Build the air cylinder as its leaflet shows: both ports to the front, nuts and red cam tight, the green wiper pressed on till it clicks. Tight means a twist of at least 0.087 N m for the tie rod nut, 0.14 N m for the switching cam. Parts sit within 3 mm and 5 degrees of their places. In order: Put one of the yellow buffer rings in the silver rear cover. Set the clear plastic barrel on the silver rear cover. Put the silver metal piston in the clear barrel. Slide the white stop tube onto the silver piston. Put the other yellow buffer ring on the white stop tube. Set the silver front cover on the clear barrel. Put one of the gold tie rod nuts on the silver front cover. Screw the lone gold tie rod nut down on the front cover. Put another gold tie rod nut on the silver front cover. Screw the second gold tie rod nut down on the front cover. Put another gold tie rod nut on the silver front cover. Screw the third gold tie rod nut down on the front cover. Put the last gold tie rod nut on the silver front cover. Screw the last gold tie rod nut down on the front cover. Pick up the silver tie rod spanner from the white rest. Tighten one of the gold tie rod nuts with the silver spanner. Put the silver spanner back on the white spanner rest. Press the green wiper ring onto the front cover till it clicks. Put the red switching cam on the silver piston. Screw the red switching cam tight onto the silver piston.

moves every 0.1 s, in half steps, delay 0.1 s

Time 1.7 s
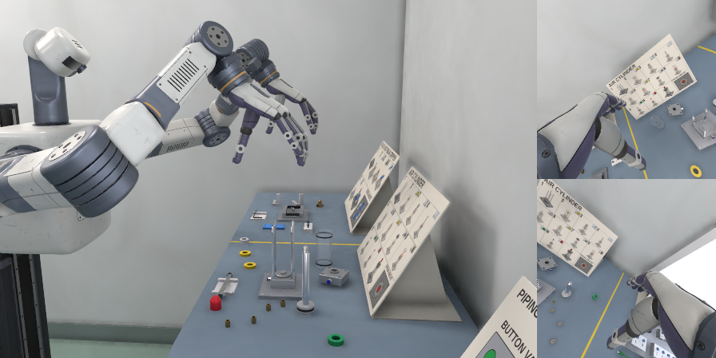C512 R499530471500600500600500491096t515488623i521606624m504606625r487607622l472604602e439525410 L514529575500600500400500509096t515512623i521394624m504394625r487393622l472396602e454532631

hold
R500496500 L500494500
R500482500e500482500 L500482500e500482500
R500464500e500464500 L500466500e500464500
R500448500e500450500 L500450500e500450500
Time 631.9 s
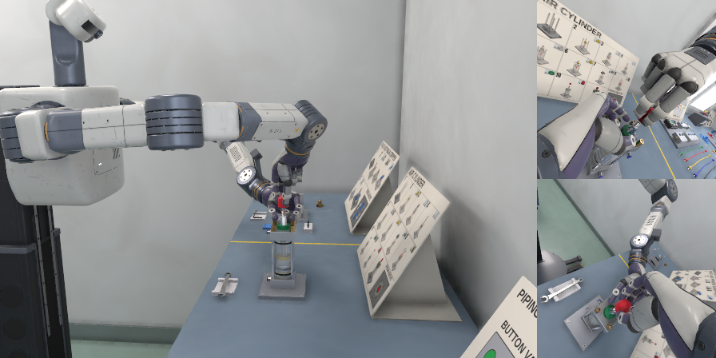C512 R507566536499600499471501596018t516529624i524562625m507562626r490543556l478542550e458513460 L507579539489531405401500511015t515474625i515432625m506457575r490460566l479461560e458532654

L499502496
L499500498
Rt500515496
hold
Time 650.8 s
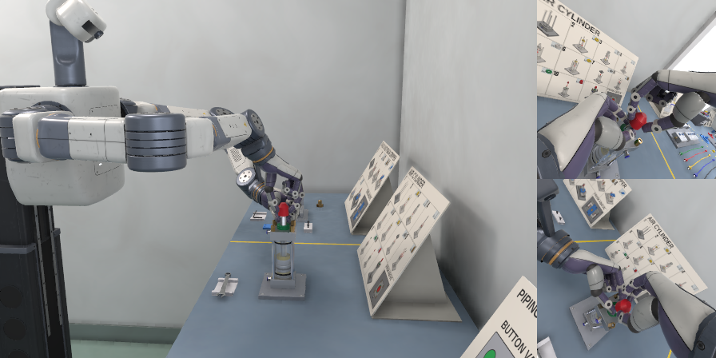C512 R507571536499600500597501524018t515531624i525563625m506564626r490542556l478542551e455519453 L507579538489531405401500511002t516465624i516442625m507455562r490457556l478458551e458532654

R499500498499600498500e535498582
R499498498497572499500
R498498497497540499500
Lt504473489i505527487
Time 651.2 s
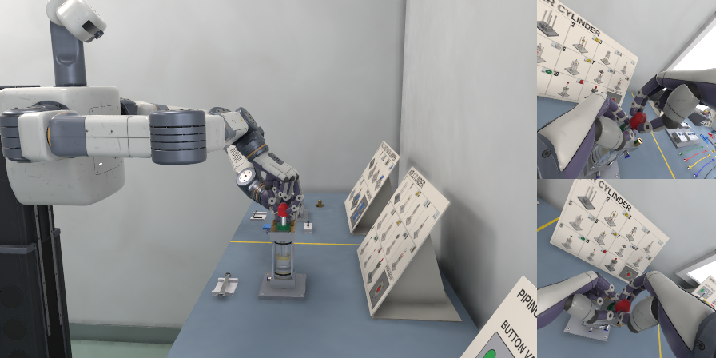C512 R507571536500600500594500465018t515530624i524562625m506564625r490542556l478542551e460519465 L507579538489531405401500511002t517465624i516442625m507455562r490457556l478458551e458532654

hold
hold
Rt501510498i498495499m500494498r500501500
Rt500502500i500499500m500499500r500501500
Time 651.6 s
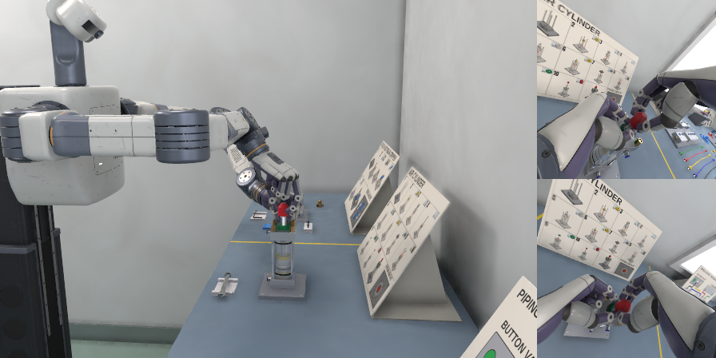C512 R507571536500600499592499461018t516530624i524563625m506564626r490542556l478542551e460519465 L507579538489531405401500511002t517465624i517442625m507455562r490457556l478458551e458532654

R498500497501500502500t500499500i500501500m500502500r500499500
Rt500497500i500503500m500503500r500499500
R499500498t499494500i500506500m500507500r500499501l500500501
Rt499493500i499507500m500506500r500499504l500499503
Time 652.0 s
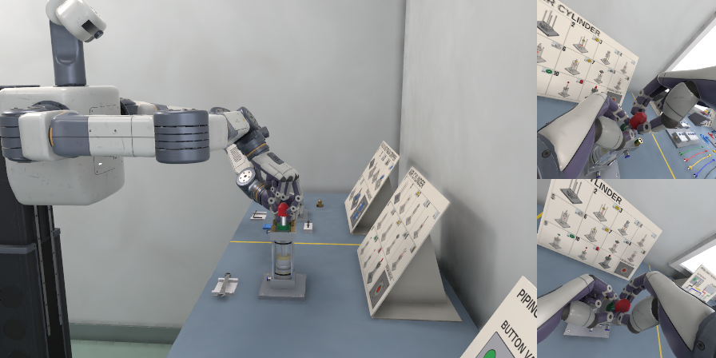C512 R507571535500600500592500461024t516527624i525566625m506567626r490542556l478542551e460519465 L507579538489531405401500511002t517465624i517442625m507455562r490457556l478458551e458532654

Rt499496500l501497504
Rr500499506l500499504
R500500500500496500500l500500502
R500500500500482500500r499500504l500500502
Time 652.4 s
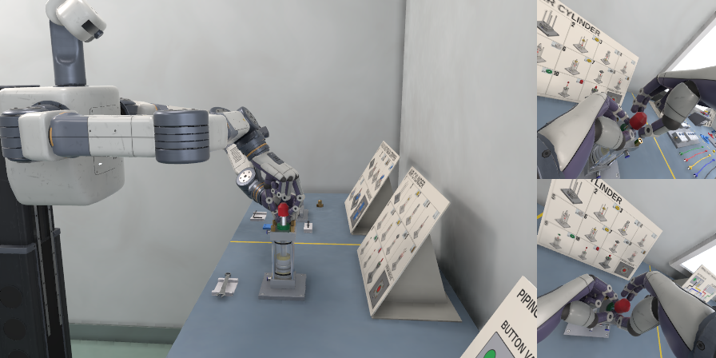C512 R507571536500600500592500462035t515522624i524572625m506572626r491540563l478540556e460519465 L507579538489531405401500511002t517465624i517441625m507455562r490457556l478458551e458532654

R499500498500460500500
R499500498500426500500r500500502l500500502e475496437
R499500498500398500500
R499500498501384502500l501500502
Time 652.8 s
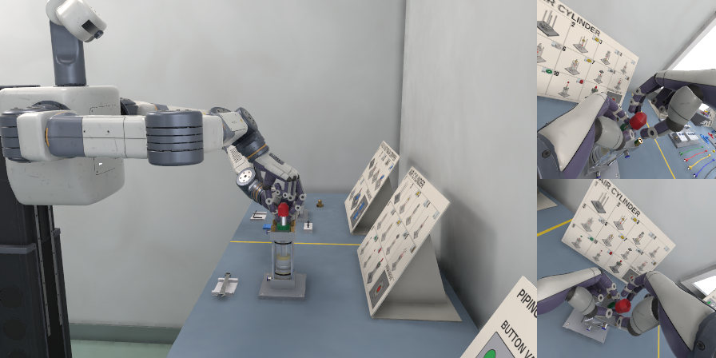C512 R507571536499600499600501493035t515522624i524572625m506572626r490540565l478540557e458519459 L507579538489531405401500511002t517465624i517441625m507455562r490457556l478458551e458532654

R499498498503384501500e462498432
R501498497503392501500
R501498497503402498500
R500500500503408501500
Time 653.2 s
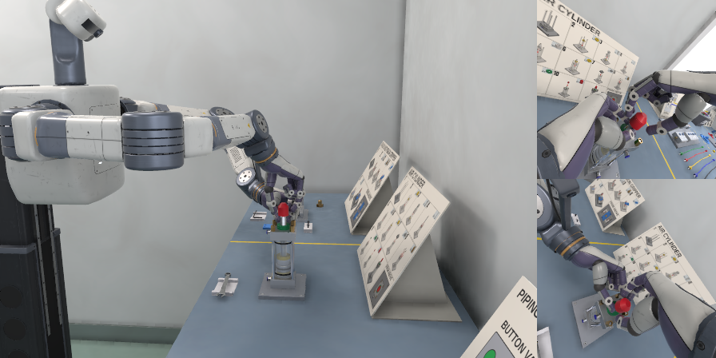C512 R507571535499600498574501567035t515522624i524572625m506572626r490540566l479539559e451520446 L507579538490531405401500511002t517465624i517441625m507455562r490457556l478458551e458532654

R502498499503410501500
R501498502503410501500
R500500500503402501500e519562540
R500500500500390500500
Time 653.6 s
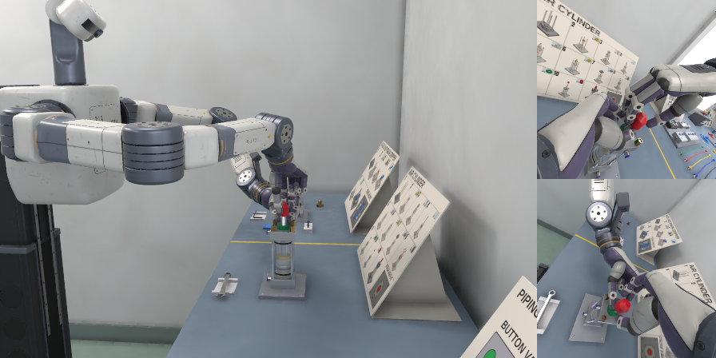C512 R507571535500600499531501595035t515522624i524572625m506572626r490540566l479539559e452524447 L507579538490531405401500511002t517465624i517441625m507455562r490457556l478458551e458532654

R500502500501402502500
R501498502502428499500
R500500500500460500500
hold
